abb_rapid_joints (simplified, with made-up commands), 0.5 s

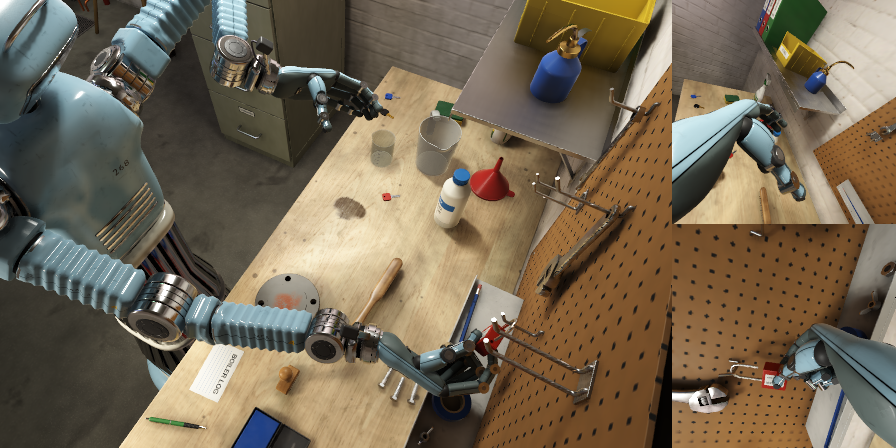R joints 64 0 -4 38 -16 -6 145, 821 45 1301, 44 82 35, 89 -36 -28, 0, tips 18 70 126, 17 105 128, 7 69 78, -10 65 57, -22 63 51. L joints -65 108 76 144 -137 77 -1, 441 335 1362, 83 -43 -35, -35 -90 28, 108, tips 16 -23 126, 25 -155 127, 7 -155 127, -11 -156 122, -28 -156 103. Torso joints 579. Camera 729 -253 2012, -26 47 -85, 88 48 0
T_ROB_R: MoveAbsJ [63.6,-0.1,-3.6,38.1,-16.2,-5.8,144.5], v10, fine, tool0;
T_ROB_R: g_MoveTo 0.0;
T_ROB_R: Set_thumb [17.7,70.2,126.3];
T_ROB_R: Set_index [17.1,104.7,127.8];
T_ROB_R: Set_middle [6.9,68.6,78.3];
T_ROB_R: Set_ring [-9.6,64.6,57.3];
T_ROB_R: Set_little [-22.1,62.9,51.1];
T_ROB_L: MoveAbsJ [-65.4,107.5,75.7,144.0,-137.2,76.9,-1.3], v10, fine, tool0;
T_ROB_L: g_MoveTo 108.0;
T_ROB_L: Set_thumb [16.1,-22.9,126.3];
T_ROB_L: Set_index [24.9,-155.3,127.3];
T_ROB_L: Set_middle [6.5,-155.1,127.3];
T_ROB_L: Set_ring [-11.3,-155.9,122.4];
T_ROB_L: Set_little [-28.0,-155.7,103.1];
Set_torso [578.9];

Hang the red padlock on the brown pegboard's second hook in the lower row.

T_ROB_R: MoveAbsJ [63.5,-0.2,-3.5,38.1,-16.2,-5.9,144.5], v10, fine, tool0;
T_ROB_R: g_MoveTo 7.0;
T_ROB_R: Set_thumb [17.5,64.6,126.7];
T_ROB_R: Set_index [16.7,110.3,128.1];
T_ROB_R: Set_middle [7.1,68.6,78.5];
T_ROB_R: Set_ring [-10.2,64.3,57.7];
T_ROB_R: Set_little [-21.5,62.9,51.0];
